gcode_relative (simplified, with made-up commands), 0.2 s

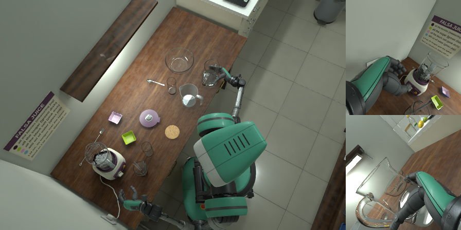R -22 -704 106, 100 -2 -8, -2 -100 -2, 96, tips 15 -37 106, 21 107 124, 4 104 125, -12 106 121, -28 103 102. L 527 78 304, 29 -79 -54, -94 -34 0, 38, tips 15 -20 124, 21 -73 126, 4 -74 126, -13 -74 122, -28 -76 110. Base. Camera 237 266 1794, 1 -37 -93, -100 6 -4

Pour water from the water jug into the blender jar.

T1 M100 (thumb) 0.2 10.5 7.7
T1 M100 (index) 0.1 -9.9 3.1
T1 M100 (middle) 0.0 -2.2 0.7
T1 M100 (ring) 0.0 -1.5 0.6
